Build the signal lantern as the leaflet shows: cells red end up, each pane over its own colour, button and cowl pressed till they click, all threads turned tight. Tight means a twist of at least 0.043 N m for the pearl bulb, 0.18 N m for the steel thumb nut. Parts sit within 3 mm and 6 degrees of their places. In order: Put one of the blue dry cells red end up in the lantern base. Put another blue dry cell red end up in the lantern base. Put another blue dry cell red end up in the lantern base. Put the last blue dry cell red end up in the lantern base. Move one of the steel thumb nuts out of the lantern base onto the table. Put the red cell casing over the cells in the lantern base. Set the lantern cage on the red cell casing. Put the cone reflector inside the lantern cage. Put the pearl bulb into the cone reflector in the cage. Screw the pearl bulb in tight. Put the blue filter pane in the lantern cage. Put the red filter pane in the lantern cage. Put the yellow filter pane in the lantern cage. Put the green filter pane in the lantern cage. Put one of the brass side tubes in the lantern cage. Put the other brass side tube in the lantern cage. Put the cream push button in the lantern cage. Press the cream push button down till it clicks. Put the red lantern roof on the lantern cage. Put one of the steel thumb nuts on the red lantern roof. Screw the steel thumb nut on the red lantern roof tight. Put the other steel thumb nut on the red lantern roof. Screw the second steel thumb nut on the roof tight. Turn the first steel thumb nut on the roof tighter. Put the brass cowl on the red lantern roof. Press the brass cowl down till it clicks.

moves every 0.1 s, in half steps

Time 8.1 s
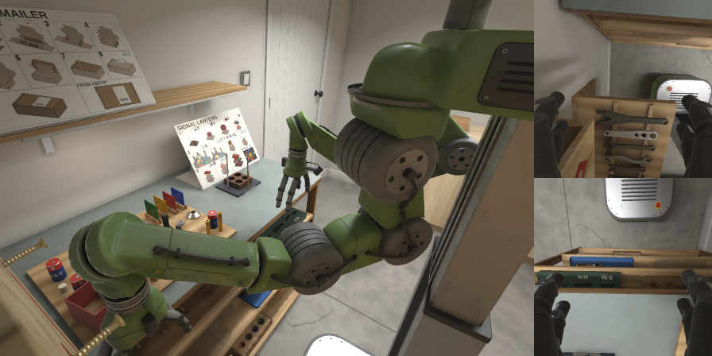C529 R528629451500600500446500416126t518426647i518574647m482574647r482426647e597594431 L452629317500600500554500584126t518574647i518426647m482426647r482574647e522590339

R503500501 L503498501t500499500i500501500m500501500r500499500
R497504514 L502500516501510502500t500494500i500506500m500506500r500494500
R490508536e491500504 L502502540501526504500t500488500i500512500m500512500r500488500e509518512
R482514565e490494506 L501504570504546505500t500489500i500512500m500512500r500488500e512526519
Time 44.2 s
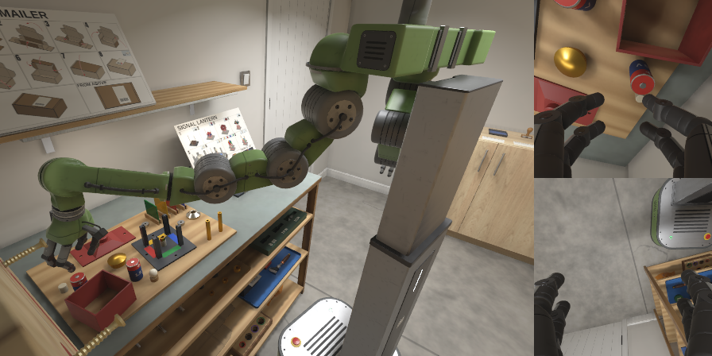C529 R652638533500600500424500435126t518426647i518574647m482574647r482426647e613593469 L381632377475597507475501403042t518529647i518471646m482471647r482529647e472579391

L486512473498502501500
L497510490
hold
hold
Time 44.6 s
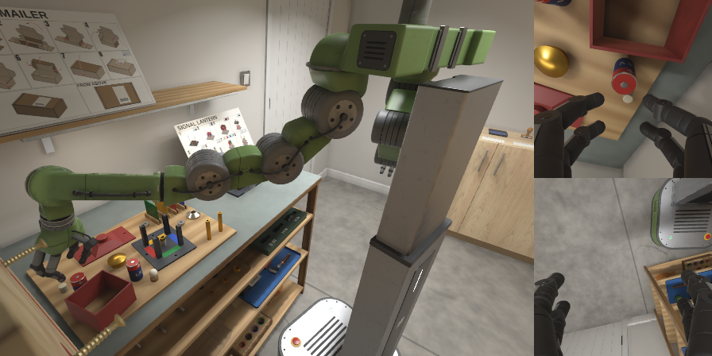C529 R652638533500600500424500435126t518426647i518574647m482574647r482426647e613593470 L379634373475597507474500404042t518529647i518471646m482471647r482529647e470576389

hold
hold
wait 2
L504496502
L505496504
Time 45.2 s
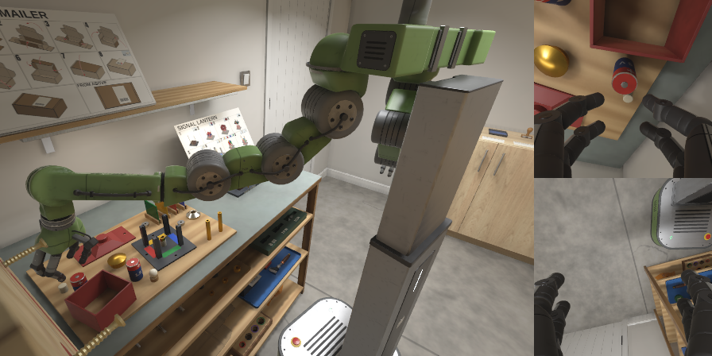C529 R652638533500600500424500435126t518426647i518574647m482574647r482426647e613593469 L379634373475597507474500404042t518529647i518471646m482471647r482529647e470576389

hold
hold
hold
L508514494500502500500e502520496
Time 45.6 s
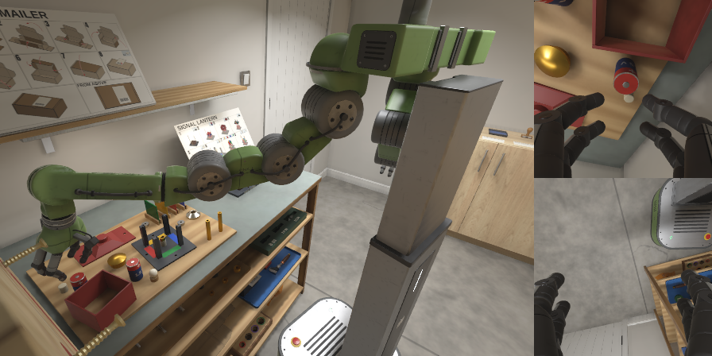C529 R652638533500600500424500435126t518426647i518574647m482574647r482426647e613593469 L380634373475597507474500404042t518529647i518471646m482471647r482529647e470577390

L514530492e505528494
L512538493
L505528496
L504518499
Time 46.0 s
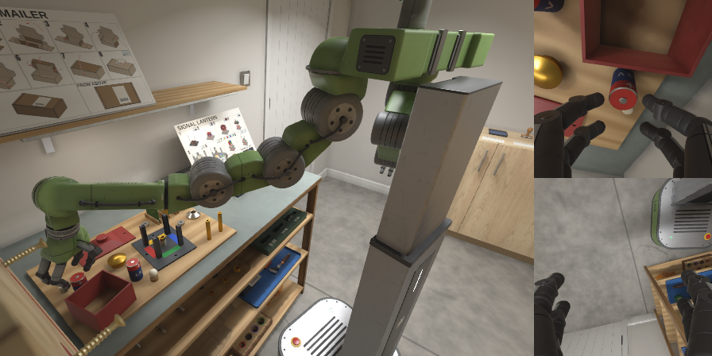C529 R652638533500600500424500435126t518426647i518574647m482574647r482426647e613594470 L381641372475597507473500404042t518529647i518471646m482471647r482529647e471581389

hold
L503498500
hold
Lt500497500i500502500m500503500r500497500
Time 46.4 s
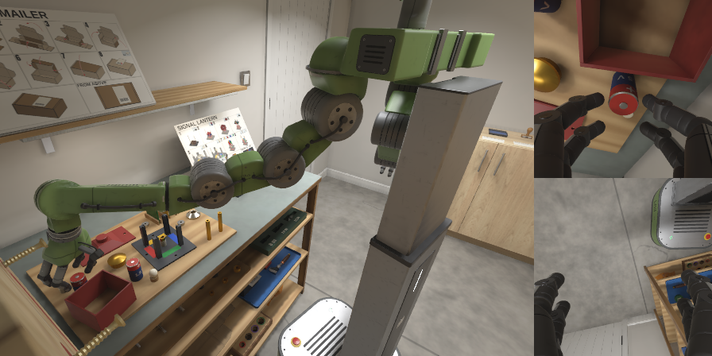C529 R652638533500600500424500435126t518426647i518574647m482574647r482426647e613594470 L381642372475597507473500404042t518529647i518471646m482471647r482529647e471582389

Lt500495500i500505500m500506500r500495500
hold
Lt500495500i500504500m500506500r500495500
Lt500495500i500504500m500506500r500495500
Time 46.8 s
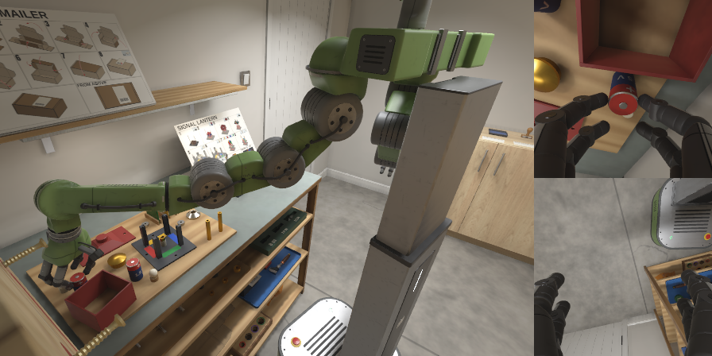C529 R652638533500600500424500435126t518426647i518574647m482574647r482426647e613594470 L381642372475597507473500404032t518523647i518476646m482478647r482523647e471582389

Lt500495500i500504500m500506500r500495500
Lt501500500i500499500m500506500r500495500
Lm500506500r500495500
Lm500506500r500495500
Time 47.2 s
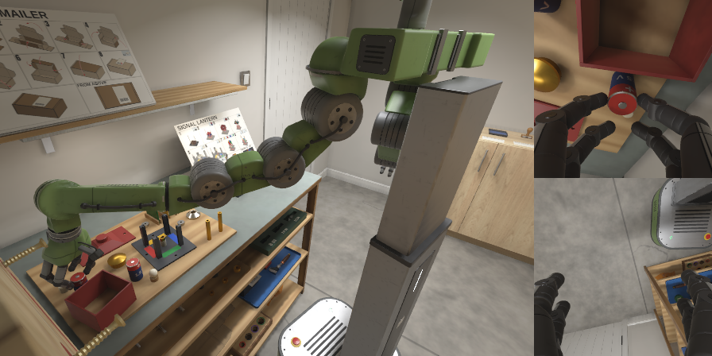C529 R652638533500600500424500435126t518426647i518574647m482574647r482426647e613594470 L381642372475597507473500404032t519523647i518475647m482484647r482517647e471582389

Lm500506500r500495500
Lm500506500r500495500
Lm500506500r500495500
Lm500506500r500495500
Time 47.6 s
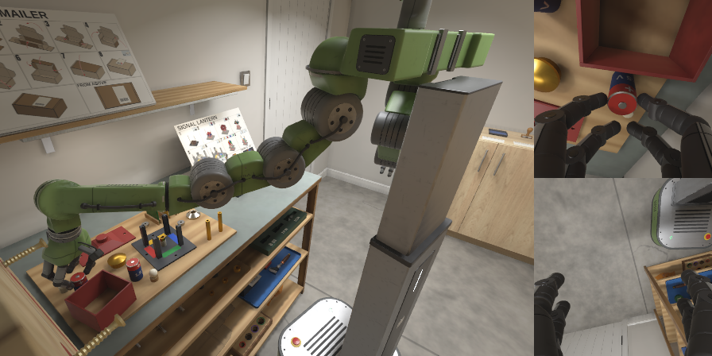C529 R652638533500600500424500435126t518426647i518574647m482574647r482426647e613594470 L381642372475597507473500404032t519523647i518475647m482491647r482512647e471582389

Lm500506500r500495500
Lr500495500
Lr500495500
Lt500496499i500505499m500506497r500495498
Lt500489497i500514496m500515492r500487493
Lt500484494i500522492m500523487r500479488
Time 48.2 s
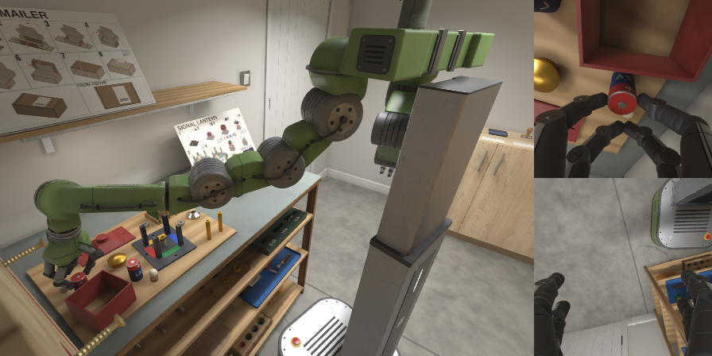C529 R652638533500600500424500435126t518426647i518574647m482574647r482426647e613594470 L381642372475597507473500404028t519521646i518477646m482496647r482507646e471582389

Lt500483493i500523491m500524486r500478487
Lr500478488
Lt499484494i500523491
hold
hold
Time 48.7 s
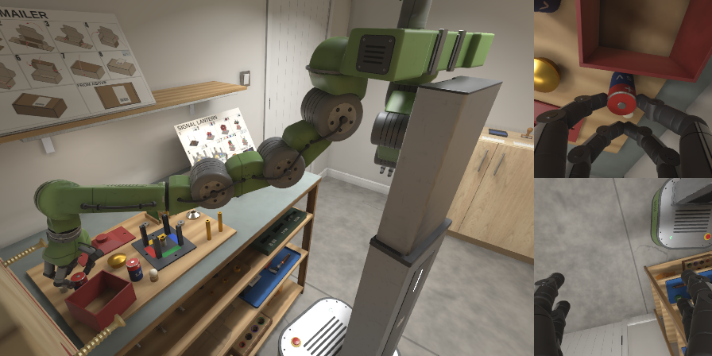C529 R652638533500600500424500435126t518426647i518574647m482574647r482426647e613594470 L381642372475597507473500404027t518520646i518477646m482496646r482507646e471582389

L503488500
L504480502
L510472510500504500500
L521470524500508500500
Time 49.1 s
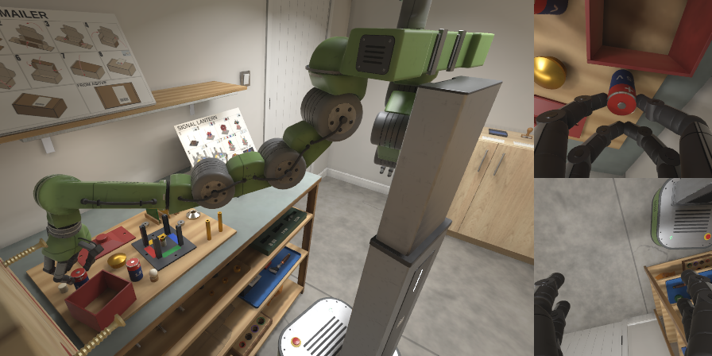C529 R652638533500600500424500435126t518426647i518574647m482574647r482426647e613594470 L382639374475597507471500404027t518520646i518477646m482496646r482507646e472582390

L537464545500516500500
L550460565502524499500
L560458578500528497500
L565456581499530498500
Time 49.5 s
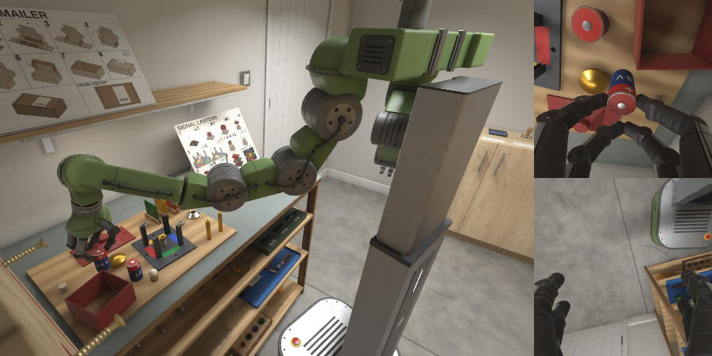C529 R652638533500600500424500435126t518426647i518574647m482574647r482426647e613594470 L392631387477597511456500410027t518520646i518477646m482496646r482507646e479587395

L568458581499532498500
L568460581500532497500
L568462581500532497500
L566462583500530497500
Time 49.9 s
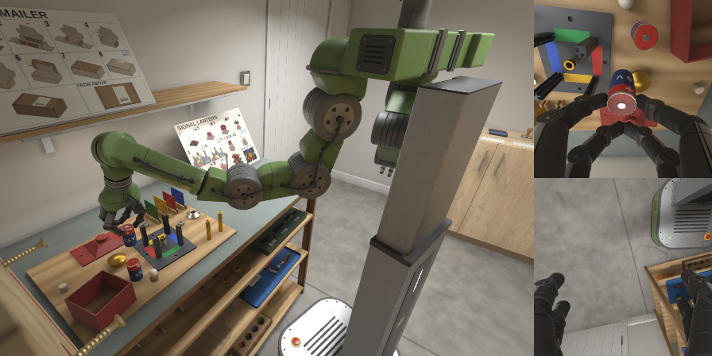C529 R652638533500600500424500435126t518426647i518574647m482574647r482426647e613594469 L406623404480597515438499422027t518520646i518477646m482496646r482507646e489591402

L567466587500532497500t501485494i499523491
L564470590500532497500i499523491
L562474591502532499500i499523491
L561478592502532499500i499523491
